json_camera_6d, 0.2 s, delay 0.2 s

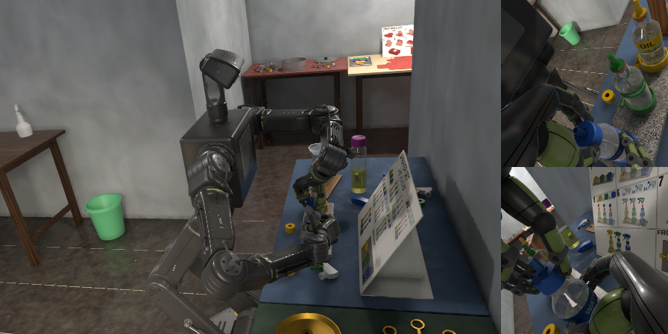R 207 179 1334, -32 -1 95, 92 -26 30, 47, tips 15 14 125, 24 75 125, 7 76 125, -10 43 56, -22 42 51. L 195 119 1313, 11 90 42, 62 26 -74, 27, tips 16 -26 124, 24 -68 125, 6 -68 124, -10 -42 56, -22 -41 51. Base. Camera 1642, -11 -90 -41
{"right": {"position": [0.207, 0.179, 1.334], "rotation": [-0.240, -0.967, -0.090, 0.918, -0.256, 0.304], "gripper": 0.047, "thumb": [0.015, 0.014, 0.125], "index": [0.024, 0.075, 0.125], "middle": [0.007, 0.076, 0.125], "ring": [-0.010, 0.043, 0.056], "little": [-0.022, 0.042, 0.051]}, "left": {"position": [0.195, 0.119, 1.313], "rotation": [0.776, -0.343, 0.529, 0.620, 0.264, -0.739], "gripper": 0.027, "thumb": [0.016, -0.026, 0.124], "index": [0.024, -0.068, 0.125], "middle": [0.006, -0.068, 0.124], "ring": [-0.010, -0.042, 0.056], "little": [-0.022, -0.041, 0.051]}, "base": [0.000, 0.000, 0.000]}

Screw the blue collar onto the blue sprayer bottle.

{"right": {"position": [0.207, 0.179, 1.334], "rotation": [-0.240, -0.967, -0.089, 0.917, -0.256, 0.305], "gripper": 0.032, "thumb": [0.017, 0.040, 0.119], "index": [0.023, 0.063, 0.122], "middle": [0.006, 0.065, 0.122], "ring": [-0.010, 0.044, 0.055], "little": [-0.021, 0.041, 0.051]}, "left": {"position": [0.195, 0.118, 1.314], "rotation": [0.776, -0.345, 0.529, 0.621, 0.265, -0.738], "gripper": 0.012, "thumb": [0.017, -0.058, 0.112], "index": [0.022, -0.051, 0.120], "middle": [0.006, -0.055, 0.119], "ring": [-0.010, -0.043, 0.056], "little": [-0.021, -0.041, 0.052]}, "base": [0.000, 0.000, 0.000]}
